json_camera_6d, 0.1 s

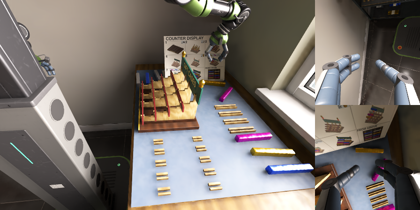R 335 -269 829, 14 68 72, 99 -6 -14, 36, tips 0 -27 145, 12 26 146, -12 26 146. L -593 -155 790, 6 42 90, 10 90 -43, 36, tips 0 27 146, 12 -26 147, -12 -26 147. Base. Camera 523, 1 -77 -64
{"right": {"position": [0.335, -0.269, 0.829], "rotation": [0.058, -0.732, 0.678, 0.988, -0.055, -0.144], "gripper": 0.036, "thumb": [0.000, -0.027, 0.145], "index": [0.012, 0.026, 0.146], "middle": [-0.012, 0.026, 0.146]}, "left": {"position": [-0.593, -0.155, 0.790], "rotation": [0.992, -0.121, -0.014, 0.104, 0.898, -0.427], "gripper": 0.036, "thumb": [0.000, 0.027, 0.146], "index": [0.012, -0.026, 0.147], "middle": [-0.012, -0.026, 0.147]}, "base": [0.000, 0.000, 0.000]}

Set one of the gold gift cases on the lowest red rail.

{"right": {"position": [0.338, -0.267, 0.832], "rotation": [0.275, -0.711, 0.647, 0.952, 0.105, -0.289], "gripper": 0.035, "thumb": [0.000, -0.027, 0.145], "index": [0.012, 0.026, 0.146], "middle": [-0.012, 0.026, 0.146]}, "left": {"position": [-0.593, -0.155, 0.790], "rotation": [0.992, -0.122, -0.015, 0.104, 0.898, -0.427], "gripper": 0.036, "thumb": [0.000, 0.027, 0.146], "index": [0.012, -0.026, 0.147], "middle": [-0.012, -0.026, 0.147]}, "base": [0.000, 0.000, 0.000]}
